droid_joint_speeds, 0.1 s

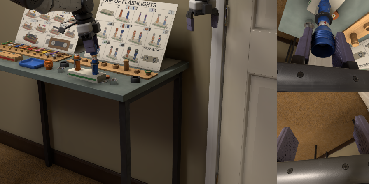R joints -48 3 0 132 0 -84 0, 103 -250 207, 0 -3 -100, 4 -100 3, 94. L joints -13 34 -41 111 28 -75 104, 195 179 135, -10 -18 -98, 87 -49 0, 35. Torso joints 760. Base. Camera -1505 541 609, 89 -29 -36, -31 -95 -1

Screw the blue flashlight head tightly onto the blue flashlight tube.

[0.00, 0.00, 0.00, 0.00, 0.00, 0.00, 0.00, 0.00, 0.00, -0.01, 0.00, -0.06, -0.01, 0.04, -0.02, 0.74, 0.000, 0.000, 0.000, 0.00]
